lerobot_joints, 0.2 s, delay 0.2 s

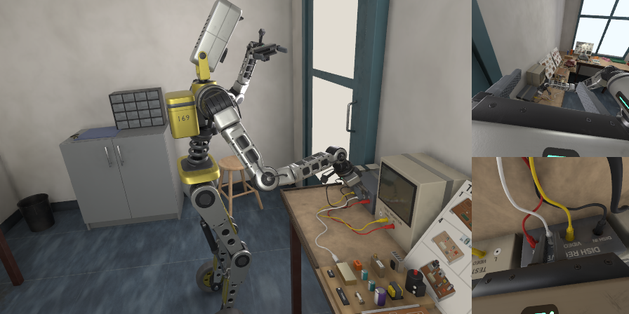R joints 19 26 -8 84 20 -72 16, 542 -355 56, 47 -8 -88, 18 98 0, 12. L joints 63 39 -13 110 -64 73 -24, 390 101 587, 10 -99 -13, -98 -8 -16, 110. Torso joints 458. Base. Camera -144 -1227 666, 21 90 -37, 96 -26 -9
{"right_j1.pos": 19.2, "right_j2.pos": 25.9, "right_j3.pos": -7.8, "right_j4.pos": 84.0, "right_j5.pos": 20.2, "right_j6.pos": -72.5, "right_j7.pos": 15.5, "right_grip.pos": 11, "left_j1.pos": 62.9, "left_j2.pos": 38.8, "left_j3.pos": -12.8, "left_j4.pos": 110.3, "left_j5.pos": -63.6, "left_j6.pos": 72.9, "left_j7.pos": -24.4, "left_grip.pos": 100, "t1.pos": 458.0, "forward.pos": 0.0, "left.pos": 0.0, "turn_left.pos": 0.0}

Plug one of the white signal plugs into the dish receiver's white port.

{"right_j1.pos": 18.4, "right_j2.pos": 26.1, "right_j3.pos": -7.5, "right_j4.pos": 85.0, "right_j5.pos": 20.1, "right_j6.pos": -72.1, "right_j7.pos": 15.7, "right_grip.pos": 25, "left_j1.pos": 62.9, "left_j2.pos": 38.8, "left_j3.pos": -12.7, "left_j4.pos": 110.4, "left_j5.pos": -63.5, "left_j6.pos": 72.8, "left_j7.pos": -24.4, "left_grip.pos": 100, "t1.pos": 458.1, "forward.pos": 0.0, "left.pos": 0.0, "turn_left.pos": 0.0}
